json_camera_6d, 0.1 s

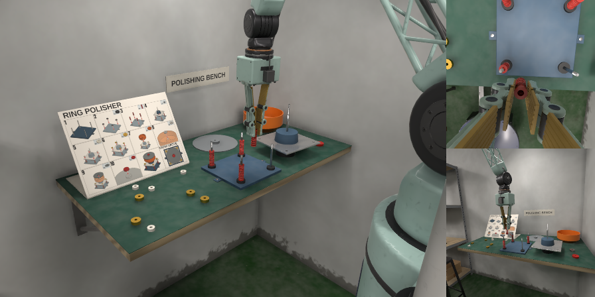R 107 -68 1223, -2 92 38, 80 -21 56, 18. Base. Camera 625, 1 -92 -39
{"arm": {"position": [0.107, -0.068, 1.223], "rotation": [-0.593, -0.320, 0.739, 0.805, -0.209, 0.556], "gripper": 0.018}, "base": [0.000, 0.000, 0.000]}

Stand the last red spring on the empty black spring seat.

{"arm": {"position": [0.142, -0.083, 1.261], "rotation": [-0.592, -0.323, 0.738, 0.806, -0.222, 0.549], "gripper": 0.008}, "base": [0.000, 0.000, 0.000]}
